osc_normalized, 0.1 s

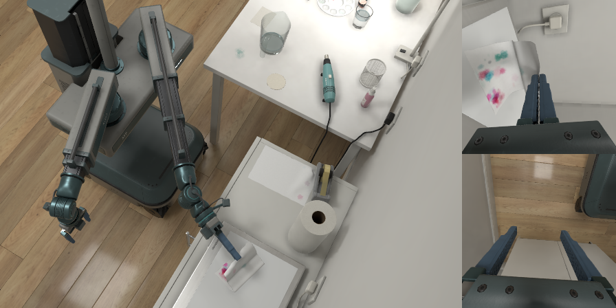R 196 -570 722, 0 0 -100, 0 100 0, 80. L 736 -423 920, 92 -35 -17, 15 -6 99, 2. Camera 811 -786 2423, -16 40 -90, 87 49 6

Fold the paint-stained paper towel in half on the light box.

[0.000, 0.000, 0.008, 0.000, 0.000, 0.000, -1.00, 0.000, 0.000, 0.000, 0.000, 0.000, 0.000, 1.00]
